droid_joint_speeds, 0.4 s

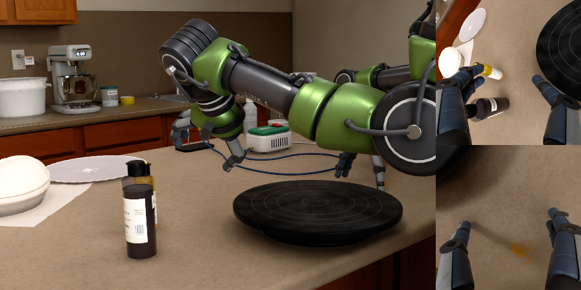R joints 3 32 49 10 -116 10, 599 -222 29, 9 6 -99, 97 -24 7, 126, tips 0 -75 146, 12 74 147, -12 74 147. L joints 17 6 105 37 -108 11, 591 241 178, 72 -26 -64, -66 -55 -51, 82, tips 0 50 146, 12 -49 147, -12 -49 147. Torso joints 816. Camera -145 758 372, 79 -58 -20, -60 -80 -4

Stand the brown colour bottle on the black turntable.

[0.00, 0.00, 0.00, 0.00, 0.00, 0.00, 0.00, 0.000, 0.000, 0.000, 0.000, 0.000, 0.000, 0.000, 0.000, 0.000, 0.29, -0.11, 0.09, 0.45, 0.09, 0.43, 0.35, 0.000, 0.000, 0.000, 0.000, 0.000, 0.000, 0.000, 0.000, 0.000, 0.000]
